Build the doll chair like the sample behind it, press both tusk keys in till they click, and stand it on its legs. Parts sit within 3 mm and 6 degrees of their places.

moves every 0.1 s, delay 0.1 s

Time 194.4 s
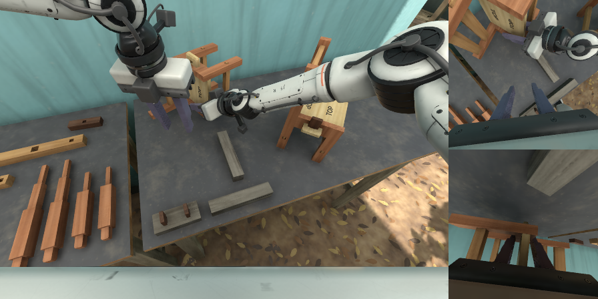C554 R475618384442552562425494435039e561537305 L472592326506599511599496484046e403505286 E500554

R468477486491506514500 L488527447495482501500
R468479487491507516500 L488526447495482501500
R469481487491508516500 L488524449495483501500e496500497
R473483488491507516500 L490522454496484501500
R476483490492507516500 L492518462496487501500
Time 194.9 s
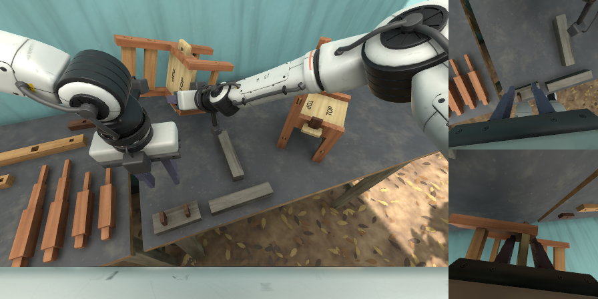C554 R458608377437548561422461450039e555533304 L466607296501600504598498518046e398506283 E500554

R478485491492507516500e499511500 L494513472497491501500
R479485491493507517500e499516500 L496508484498494501500e500503501
R481485491494507517500e502523500 L498503493e500501502
R484486491494507517500e503527499 Le500499501
R485488491494507517500e501530498
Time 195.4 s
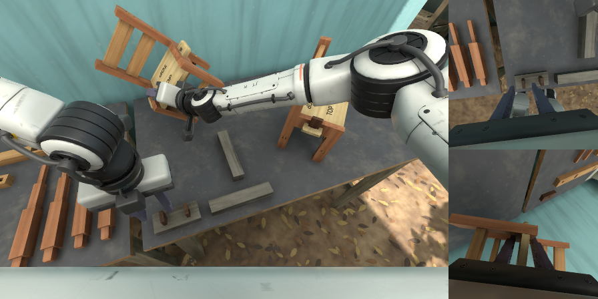C554 R446600372432537563434430471039e555542304 L463613283500600500594500534046e398507284 E500554

R486490490495507517500e499534496
R486492489496507517500e497536493
R486496486496507517500e494538490
R485501484497506517500e490540486
R485504483498505514500e487536485
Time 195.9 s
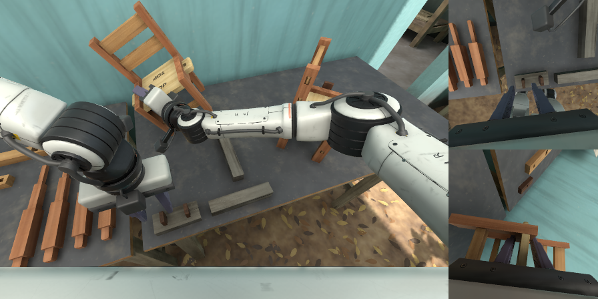C554 R438596366432522570460409489039e554561301 L463613284500600500594500533046e398507284 E500554

R486507484499504510500e486528486
R490508489500503505500e488519489
R495509495
R499506498
R501503499
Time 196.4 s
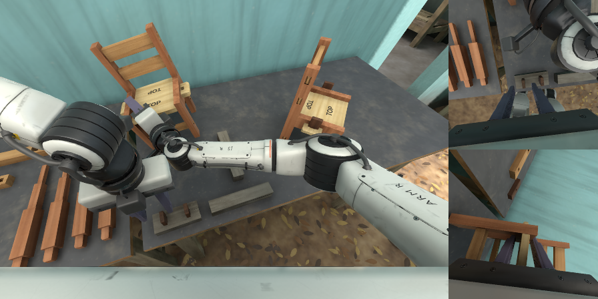C554 R432601360435512575476403495039e548576294 L463613284500600500594500533046e398507284 E500554

hold
hold
hold
hold
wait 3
L500507499500500500482e497511504
